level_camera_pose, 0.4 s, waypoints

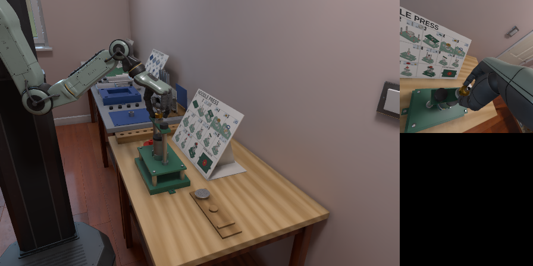R -144 369 1011, 0 100 0, 98 0 -18, 19, tips 20 29 149, 21 80 150, 8 54 85, -14 50 75. Base. Camera 1397, 1 40 91, 100 -3 0
R464592503500600500598500482019t500500500i500500500m500500500r500500500 B500500500

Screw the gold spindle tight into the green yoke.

R464592502500600500598500482002t482512500i517488499m500500498
